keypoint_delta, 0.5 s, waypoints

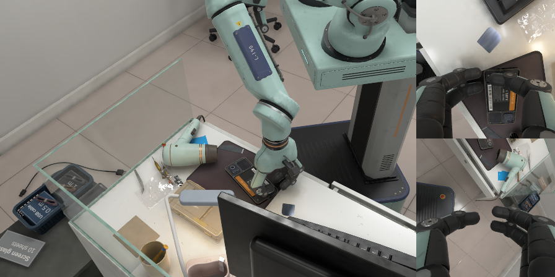R 18 661 1060, -28 91 -31, -94 -33 -11, 20, tips 0 -22 158, 15 20 160, -15 20 160. L 84 871 659, 0 100 0, -85 0 -53, 12, tips 0 18 159, 15 -17 160, -15 -16 160. Camera 886, -8 71 70, 99 11 0

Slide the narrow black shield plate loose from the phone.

R500500500504502500496499499t500500500i500500499m500500500 L500505500503500501496500497t500500500i500500500m500500500
